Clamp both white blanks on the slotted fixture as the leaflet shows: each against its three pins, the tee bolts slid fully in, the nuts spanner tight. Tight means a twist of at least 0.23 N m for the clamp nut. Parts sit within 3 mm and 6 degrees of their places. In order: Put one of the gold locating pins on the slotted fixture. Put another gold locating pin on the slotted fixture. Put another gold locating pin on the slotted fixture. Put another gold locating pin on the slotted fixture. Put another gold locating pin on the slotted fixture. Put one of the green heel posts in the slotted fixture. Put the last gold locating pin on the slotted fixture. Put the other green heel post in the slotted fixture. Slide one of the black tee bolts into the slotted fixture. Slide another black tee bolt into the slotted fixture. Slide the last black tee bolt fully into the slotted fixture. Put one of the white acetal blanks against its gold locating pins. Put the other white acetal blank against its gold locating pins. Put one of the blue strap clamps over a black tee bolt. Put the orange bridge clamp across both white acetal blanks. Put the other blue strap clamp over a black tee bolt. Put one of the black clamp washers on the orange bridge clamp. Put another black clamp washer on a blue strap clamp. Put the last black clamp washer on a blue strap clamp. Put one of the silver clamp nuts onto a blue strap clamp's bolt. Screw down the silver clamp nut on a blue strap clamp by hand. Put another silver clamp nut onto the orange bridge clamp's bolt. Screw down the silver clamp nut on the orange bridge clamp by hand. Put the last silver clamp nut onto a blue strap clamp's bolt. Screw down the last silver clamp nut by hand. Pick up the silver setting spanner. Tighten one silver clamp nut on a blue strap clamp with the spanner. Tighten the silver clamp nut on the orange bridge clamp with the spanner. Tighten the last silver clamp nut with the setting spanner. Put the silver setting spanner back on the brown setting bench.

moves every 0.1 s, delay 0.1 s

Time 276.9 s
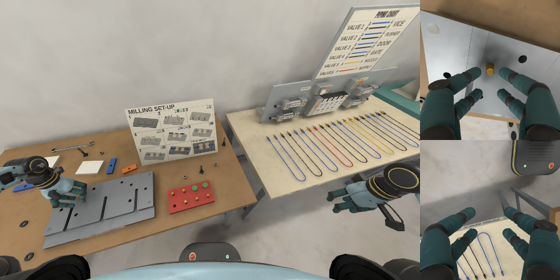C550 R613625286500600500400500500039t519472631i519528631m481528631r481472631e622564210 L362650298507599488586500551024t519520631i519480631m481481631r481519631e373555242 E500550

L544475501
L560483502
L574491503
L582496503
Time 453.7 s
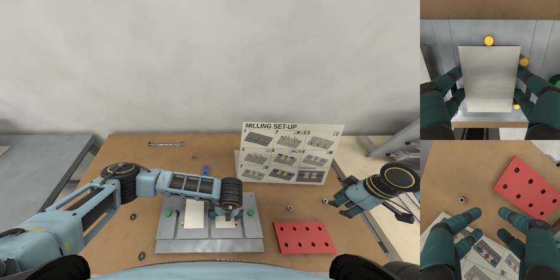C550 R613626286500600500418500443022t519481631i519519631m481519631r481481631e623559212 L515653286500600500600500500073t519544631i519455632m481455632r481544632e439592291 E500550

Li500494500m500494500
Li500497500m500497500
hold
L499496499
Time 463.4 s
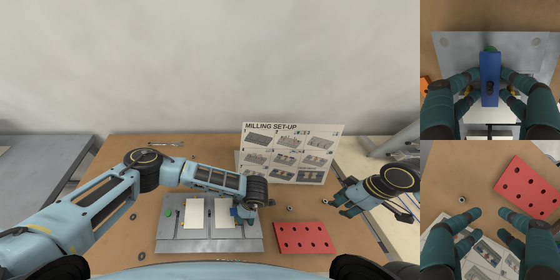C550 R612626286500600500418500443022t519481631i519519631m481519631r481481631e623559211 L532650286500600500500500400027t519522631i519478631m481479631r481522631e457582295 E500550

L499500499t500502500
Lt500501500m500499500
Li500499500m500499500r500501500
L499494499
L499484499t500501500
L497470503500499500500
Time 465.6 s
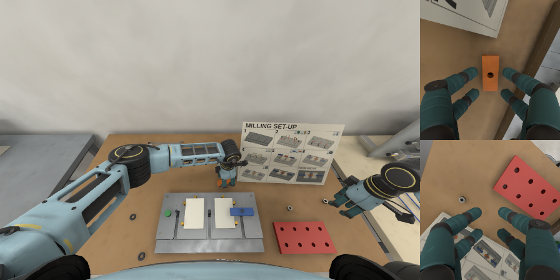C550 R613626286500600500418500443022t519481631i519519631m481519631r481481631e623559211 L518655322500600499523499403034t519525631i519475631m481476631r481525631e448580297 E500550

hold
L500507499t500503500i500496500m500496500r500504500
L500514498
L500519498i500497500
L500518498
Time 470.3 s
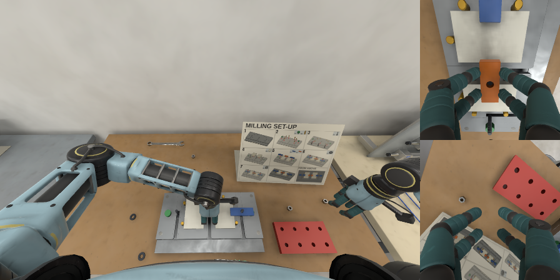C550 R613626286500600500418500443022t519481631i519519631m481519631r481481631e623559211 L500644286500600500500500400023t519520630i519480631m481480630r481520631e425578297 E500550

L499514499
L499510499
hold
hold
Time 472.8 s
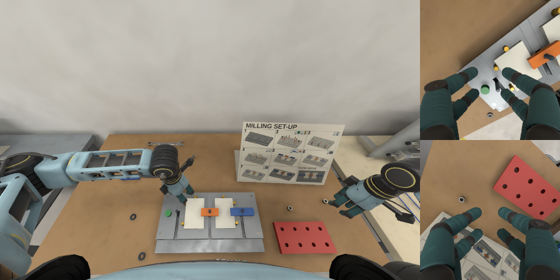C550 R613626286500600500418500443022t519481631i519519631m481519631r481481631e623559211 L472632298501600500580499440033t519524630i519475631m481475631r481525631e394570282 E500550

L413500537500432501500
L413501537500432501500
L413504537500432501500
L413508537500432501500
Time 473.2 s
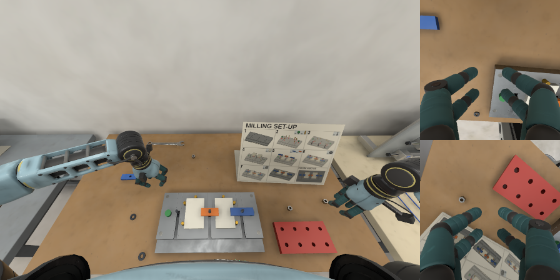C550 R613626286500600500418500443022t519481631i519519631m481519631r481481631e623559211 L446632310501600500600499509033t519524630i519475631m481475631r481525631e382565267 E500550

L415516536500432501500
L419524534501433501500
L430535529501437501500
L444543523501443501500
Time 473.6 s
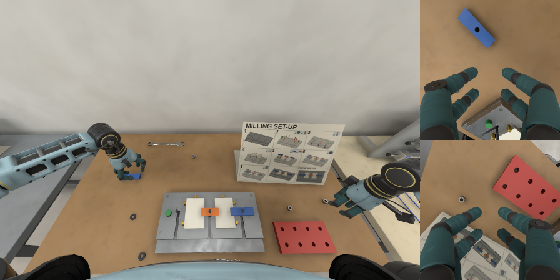C550 R613626286500600500418500443022t519481631i519519631m481519631r481481631e623559211 L417636324501600499562500579033t519524630i519475631m481475631r481525631e378562260 E500550

L462546515501452501500
L477544509501461501500
L489535503501474501500
L496525501
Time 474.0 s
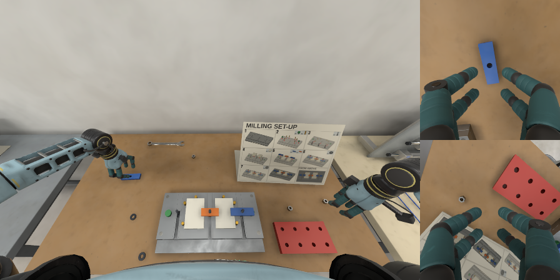C550 R613626286500600500418500443022t519481631i519519631m481519631r481481631e623559211 L402649330501600499510501599033t519524630i519475631m481475631r481525631e380566262 E500550

hold
L500507499
hold
hold
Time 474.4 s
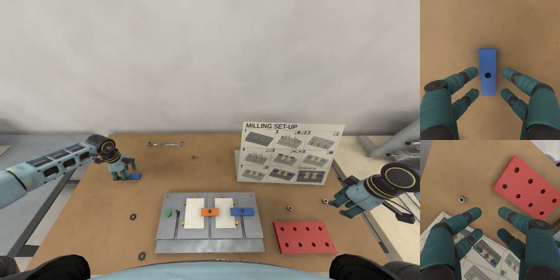C550 R613626286500600500418500443022t519481631i519519631m481519631r481481631e623559211 L401655330501600500498500600033t519524630i519475631m481475631r481525631e381569263 E500550

hold
hold
L500506497500499501500t500504500i500496500m500496500r500504500
L500513496
L500518496500498500500i500497500
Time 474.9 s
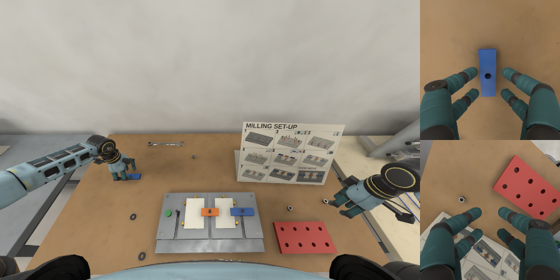C550 R613626286500600500418500443022t519481631i519519631m481519631r481481631e623559211 L401656330500600500498500600033t519524630i519475631m481475631r481525631e381569263 E500550

L500519497500499500500
L500514498
hold
hold
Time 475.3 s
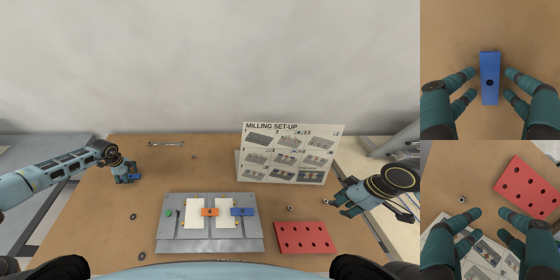C550 R613626286500600500418500443022t519481631i519519631m481519631r481481631e623559211 L401661329500600500496500600040t519528630i519472631m481471631r481529631e382571264 E500550

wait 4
L501500500
hold
hold
hold
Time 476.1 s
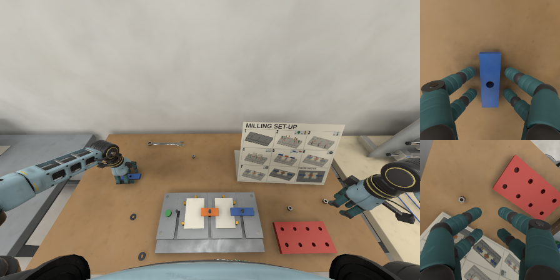C550 R613626286500600500418500443022t519481631i519519631m481519631r481481631e623559211 L401662330500600500496500600041t519528630i519471631m481471631r481529631e383572264 E500550

Lt500495500i500506500m500505500r500495500
Lt500489500i500512500m500511500r500489500
Lt500489500i500512500m500511500r500488500
Li500508500r500492500
Lt500499499i500504498m500503499r500497499
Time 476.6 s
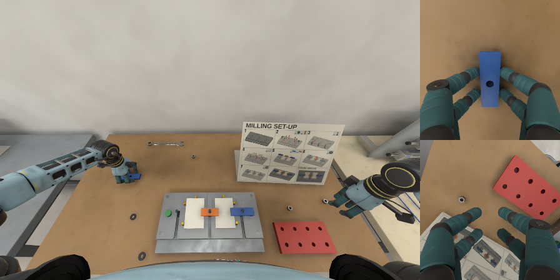C550 R613626286500600500418500443022t519481631i519519631m481519631r481481631e623559212 L401662330500600500496500600028t519521631i519477631m481478631r481522631e383572264 E500550

Lt500496498i500510496m500508497r500492497
L500500499t500494498i500513495m500512496r500489496
L500495499t500493498i500512496m500511496r500489496
L500489498
L501480498
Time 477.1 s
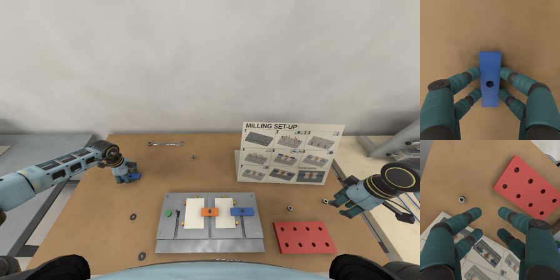C550 R613626286500600500418500443022t519481631i519519631m481519631r481481631e623559211 L402662329500600500496500600023t519520630i519480631m481480630r481520631e383572264 E500550

L503471497m500510497
L508464493e492483493
L515458489
L526457482500501500500
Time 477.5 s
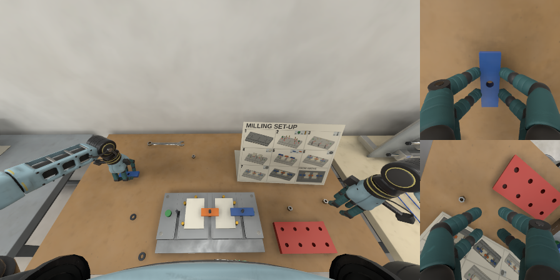C550 R613626286500600500418500443022t519481631i519519631m481519631r481481631e623559211 L402655329500600500496500600023t519520630i519480631m481480630r481520631e381568262 E500550

L536460475
L546467469
L552474465
L555481463499501499500
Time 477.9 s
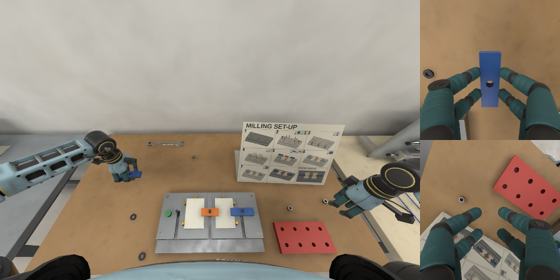C550 R613626286500600500418500443022t519481631i519519631m481519631r481481631e623559211 L414642321499600501497499600023t519520630i519480631m481480630r481520631e378563258 E500550

L557487462
L558492461499501499500
L559496460
L559498460499501500500
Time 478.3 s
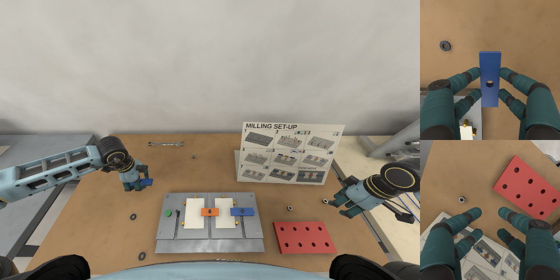C550 R613626286500600500418500443022t519481631i519519631m481519631r481481631e623559211 L431638310500600501498499600023t519520630i519480631m481480630r481520631e378563258 E500550

L559499460
L558499461500502499500e518518526
L557499462
L552499465
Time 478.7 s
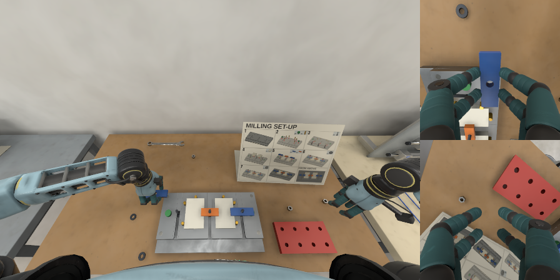C550 R613626286500600500418500443022t519481631i519519631m481519631r481481631e623559212 L449638298499600500499500600023t519520630i519480631m481480630r481520631e381569264 E500550

L547499467
L540499472
L534500476
L523505484
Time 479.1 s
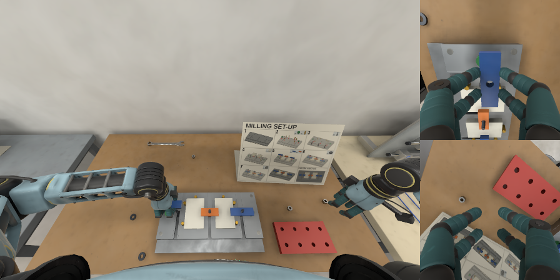C550 R613626286500600500418500443022t519481631i519519631m481519631r481481631e623559211 L463638289500600501500499600023t519520630i519480631m481480630r481520631e388576272 E500550

L512510491499501500500
L504509496
L500506498
hold
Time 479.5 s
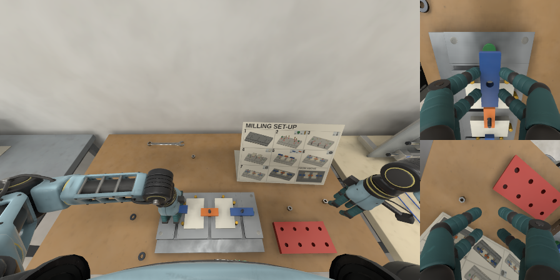C550 R613626286500600500418500443022t519481631i519519631m481519631r481481631e623559211 L468640286500600500500500600023t519520630i519480631m481480630r481520631e393580275 E500550

hold
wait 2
L500500499
L500502499
L500504498
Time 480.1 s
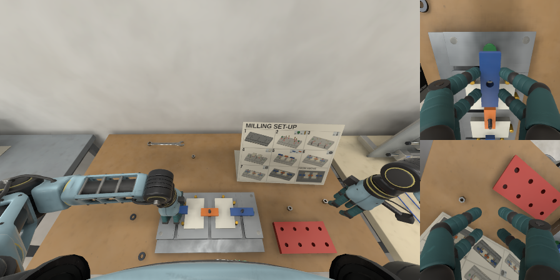C550 R613626286500600500418500443022t519481631i519519631m481519631r481481631e623559211 L468641286500600500501500600023t519520630i519480631m481480630r481520631e393580275 E500550

L500506498501499500500
L500510499
L499515499i500510497
L499518499
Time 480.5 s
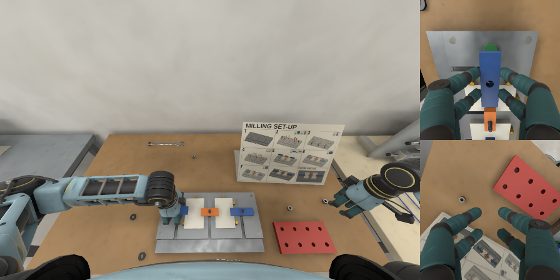C550 R613626286500600500418500443022t519481631i519519631m481519631r481481631e623559211 L469643285500600500500500600023t519520630i519480631m481480630r481520631e393581275 E500550

L499518499
L499514499
L499510499
hold
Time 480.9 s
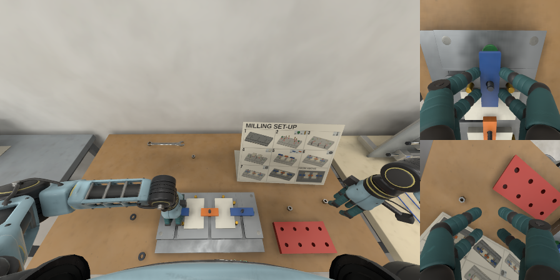C550 R613626286500600500418500443022t519481631i519519631m481519631r481481631e623559211 L469648285500600500500500600023t519520630i519480631m481480630r481520631e394583274 E500550

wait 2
Lt500495498i500508497m500508497r500492497
Lt500498499i500503499m500503499r500497499
Lt500501500i500499500m500499500r500501500
Lt500503500i500497500m500497500r500503500
Lt500503500i500497500m500497500r500503500
hold
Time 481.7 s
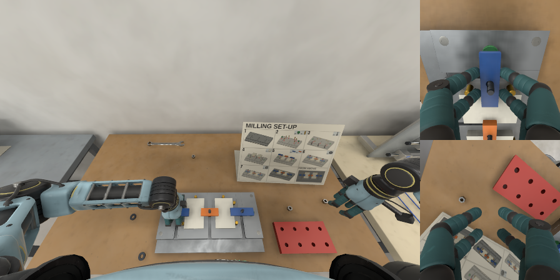C550 R613626286500600500418500443022t519481631i519519631m481519631r481481631e623559212 L469650285500600500500500600028t519522630i519478631m481478630r481522631e394583274 E500550

Li500498500r500502500
L499494499t500501500m500499500
L499488499m500499500
L499484499t500501500
L499484499t500501500r500501500
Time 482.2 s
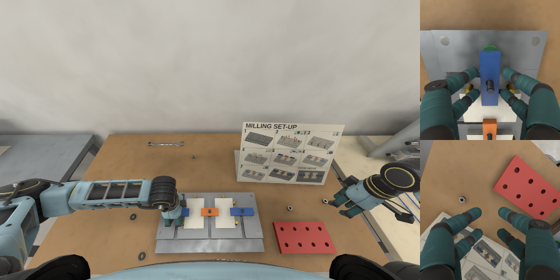C550 R613626286500600500418500443022t519481631i519519631m481519631r481481631e623559212 L469648285500600500500500600032t519524630i519476631m481476631r481524631e394583274 E500550

L499489499t500501500m500499500
Lt500501500
hold
Lt500500501
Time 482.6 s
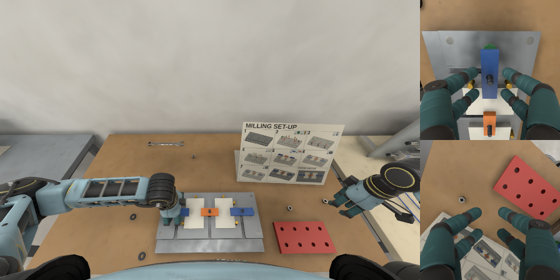C550 R613626286500600500418500443022t519481631i519519631m481519631r481481631e623559212 L469645285500600501500499600033t519525630i519476631m481475631r481525631e393582274 E500550

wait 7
Lt500502500i500497501m500498501r500502501
Lt500512502i500488503m500488503r500512503
Lt500526503i500473503m500473503r500526503
Lt500534500i500465500m500465500r500535500
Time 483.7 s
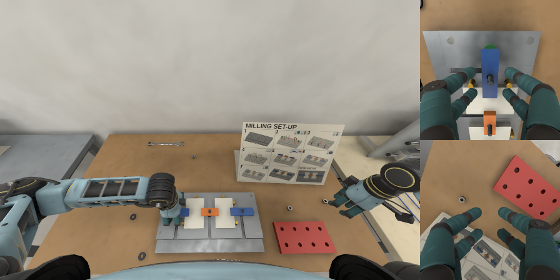C550 R613626286500600500418500443022t519481631i519519631m481519631r481481631e623559212 L469644285500600500500500600040t519528632i519472632m481472632r481528632e393582274 E500550

Lt500527498i500469498m500469498r500531498
Lt500517497i500481497m500481497r500519497
hold
hold
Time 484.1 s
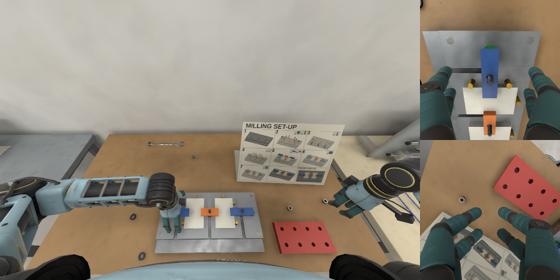C550 R613626286500600500418500443022t519481631i519519631m481519631r481481631e623559212 L469644285500600500500500600112t519565632i519436632m481436632r481564632e393582274 E500550

hold
L496500499t500488500i500511500m500511500r500489500
L492500499500499500500
L488499499t500490499i500510499m500511499r500490499
L484499499500498499500t500490499i500509499m500510499r500491499
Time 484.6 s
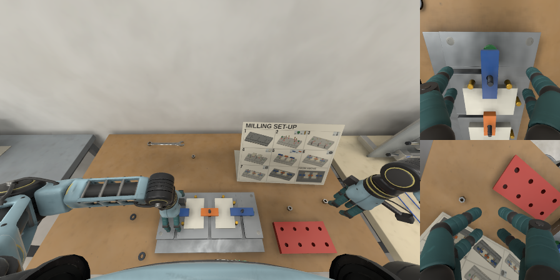C550 R613626286500600500418500443022t519481631i519519631m481519631r481481631e623559212 L468644285500600500500500600098t519557632i519442632m481442632r481558632e393581274 E500550

L480500499500497499500t500489498i500510499m500510499r500490499
L477500499500497500500t500488493i500511496m500512494r500489496
L473500499500496500500t500485485i500512489m500513488r500488489
L470500500500496500500t500484484i500517483m500517483r500483483
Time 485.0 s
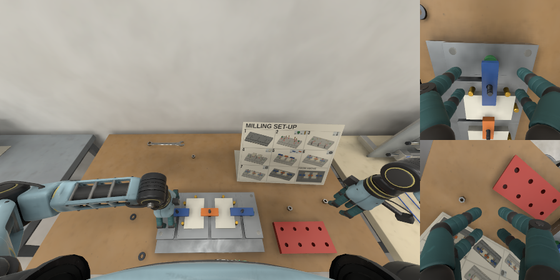C550 R613626286500600500418500443022t519481631i519519631m481519631r481481631e623559212 L464644285500600500498500600078t519546630i519452631m481452631r481548631e388578270 E500550

L465500500500495500500t500488487i500515484m500514485r500485484
L462500499500495500500t500492492i500511488m500510489r500489488
L458500499500494500500t500498496i500507492m500504495r500493492
L456501499500494500500t500498498i500502497m500502497r500498497
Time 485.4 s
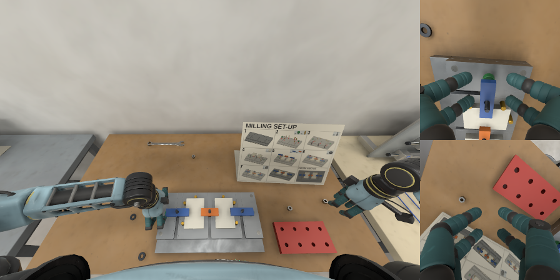C550 R613626286500600500418500443022t519481631i519519631m481519631r481481631e623559212 L453644286500600500492500600039t519527612i519471613m481472613r481528613e382573262 E500550

L454503500500493500500t500501500i500499500m500500499r500501500
L454506500500493501500t500497499i500504499m500505498r500496499
L456510499500494501500t500499500i500501499m500502499r500499499
L460514499500494501500t500497499i500505498m500505499r500495498
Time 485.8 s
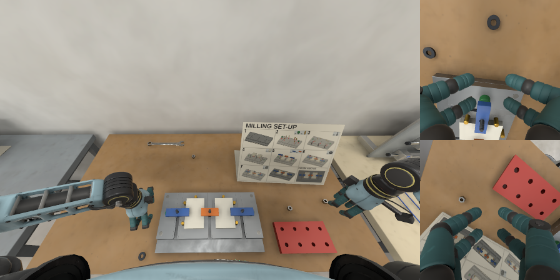C550 R613626286500600500418500443022t519481631i519519631m481519631r481481631e623559212 L439645286501600500485500599035t519525610i519474611m481474610r481526611e376564252 E500550

L467518499500495500500t500501500i500500499m500499500r500500499
L473521500500495500500t500501500i500499500r500501500
L481522500500495500500m500498500
L486523499
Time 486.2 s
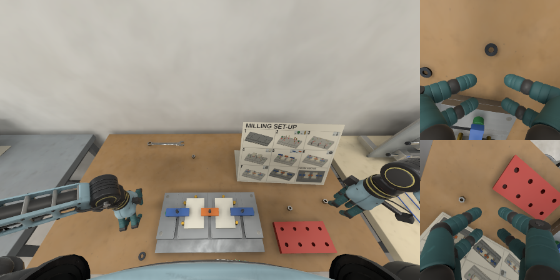C550 R613626287500600500418500443022t519481631i519519631m481519631r481481631e623559212 L428650286500600500479500598032t519524609i519476609m481476610r481524609e374559246 E500550

L492521499500496500500
L495519499
L498516499
L499512499501499500500
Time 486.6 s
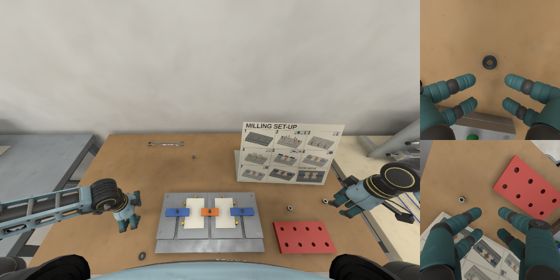C550 R613626286500600500418500443022t519481631i519519631m481519631r481481631e623559212 L425657286500600499475501597033t519525610i519475609m481475610r481525609e374561246 E500550

L500509499
L500506499
hold
hold
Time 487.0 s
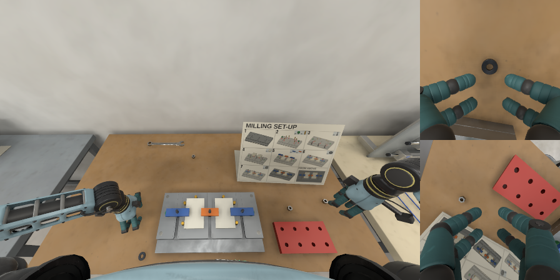C550 R613626286500600500418500443022t519481631i519519631m481519631r481481631e623559212 L425661286500600500474500597033t519525610i519475609m481475610r481525609e375563247 E500550

hold
hold
L498507499
L497514498
L497519498
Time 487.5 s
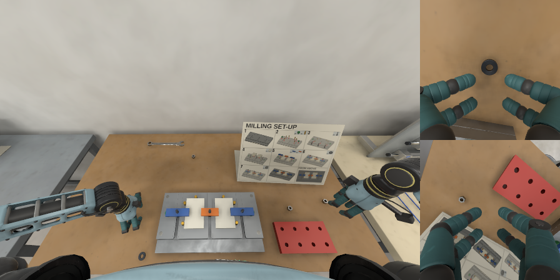C550 R613626286500600500418500443022t519481631i519519631m481519631r481481631e623559212 L425661286500600500474500597033t519525610i519475609m481475610r481525609e375563247 E500550

L498519498
L499514498
hold
hold
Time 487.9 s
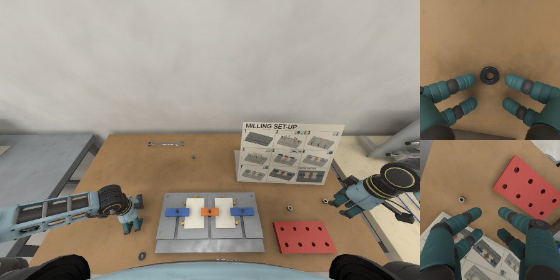C550 R613626286500600500418500443022t519481631i519519631m481519631r481481631e623559212 L424667286501600500474500597033t519525610i519475609m481475610r481525609e376566248 E500550

L500501499
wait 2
Lt500495500i500505500m500505500r500495500
hold
Lt500495500i500505500m500505500r500495500
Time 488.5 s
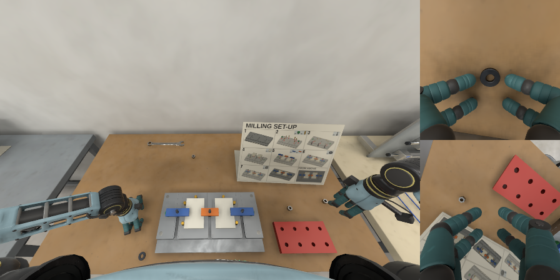C550 R613626286500600500418500443022t519481631i519519631m481519631r481481631e623559212 L424668286500600500474500597033t519525609i519476609m481475609r481525609e376566248 E500550

Lt500495500i500505500m500505500r500495500
Lt500495500i500505500m500505500r500495500
Lt500495500i500505500m500505500r500495500
Lt500501500i500500501m500505500r500495500
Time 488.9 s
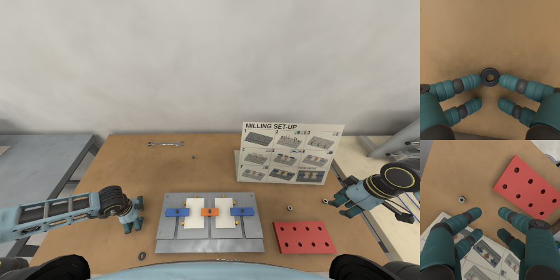C550 R613626286500600500418500443022t519481631i519519631m481519631r481481631e623559212 L424668286500600500474500597019t519517609i519482609m481482609r481518609e376566248 E500550

Lt500501500i500499500m500505500r500495500
Lm500505500r500495500
Lm500505500r500495500
Lm500505500r500495500
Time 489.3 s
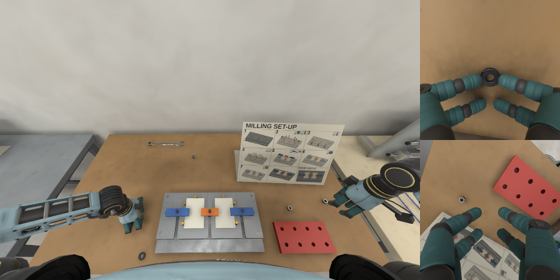C550 R613626286500600500418500443022t519481631i519519631m481519631r481481631e623559212 L424668286500600500474500597019t519517609i519483609m481488609r481512609e376566249 E500550

Lm500505500r500495500
Lm500505500r500495500
Lt500498499i500503499m500501498r500499498
Lt500497498i500505498m500502497r500498497
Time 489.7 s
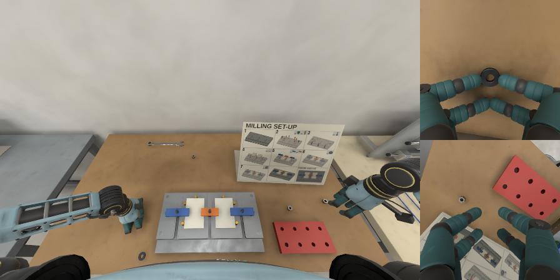C550 R613626286500600500418500443022t519481631i519519631m481519631r481481631e623559212 L424668286500600500474500597018t519517609i519483609m481493609r481507609e376566248 E500550

Li500504498
Lt500497499i500504498m500503498r500497498
hold
L500499500
Li500503499
L500498500500500500500t500498500i500504499m500504498r500496498
L499497500t500497499i500504498r500496497
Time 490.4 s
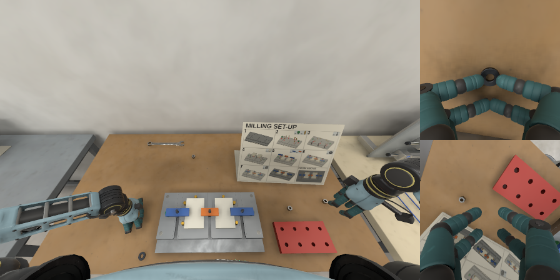C550 R613626287500600500418500443022t519481631i519519631m481519631r481481631e623559212 L424667286500600500474500597013t519515608i519485607m481494608r481506608e376566249 E500550

L499495499i500505498m500505497r500495497
L500493499t500496498i500505497r500494497
L502489499m500505497
L506483499i500506497
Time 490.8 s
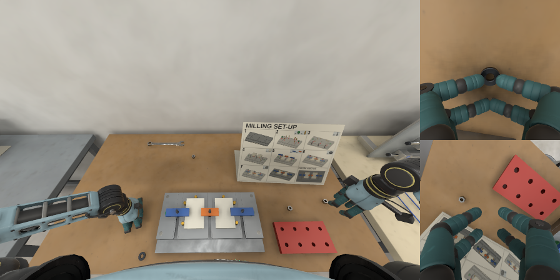C550 R613626286500600500418500443022t519481631i519519631m481519631r481481631e623559212 L424666286500600500474500597012t519514608i519486608m481494608r481506608e375565248 E500550

L515479500
L528478500
L539475500e506508518
L546469500
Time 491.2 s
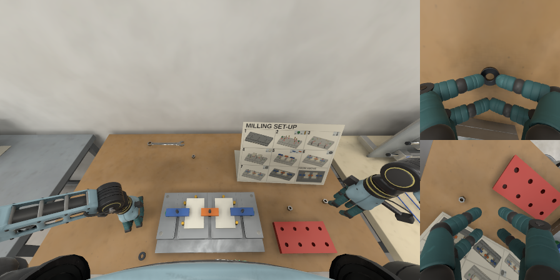C550 R613626287500600500418500443022t519481631i519519631m481519631r481481631e623559212 L428661286500600500474500597012t519514608i519486609m481494608r481505608e375564248 E500550

L549464500
L551461500
L553464500
L556471500
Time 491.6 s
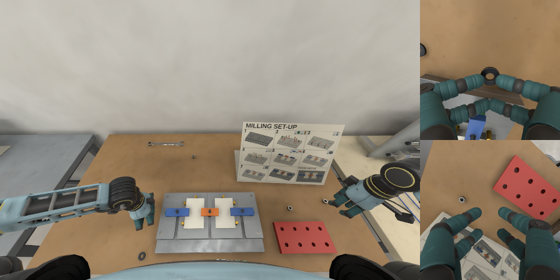C550 R613626286500600500418500443022t519481631i519519631m481519631r481481631e623559212 L442650286500600500474500597012t519514608i519486609m481494608r481505609e378568255 E500550

L560480500
L563488500
L565494500
L566498500
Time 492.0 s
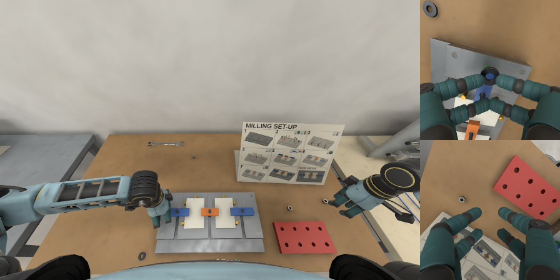C550 R613626286500600500418500443022t519481631i519519631m481519631r481481631e623559212 L460643286500600500474500597012t519514608i519486609m481494608r481505609e387577269 E500550

L566499499e560528540
L566499499
L564499499
L562499499
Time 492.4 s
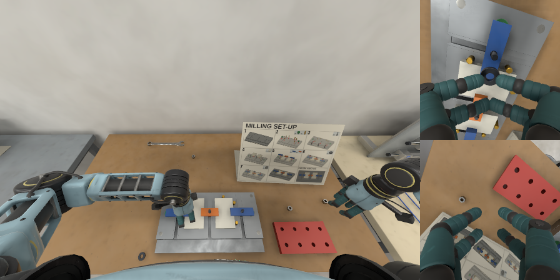C550 R613626286500600500418500443022t519481631i519519631m481519631r481481631e623559211 L478643286499600500474500597012t519514608i519486609m481494608r481505609e405587282 E500550

L557499499
L549499499
L537502499
L521508499
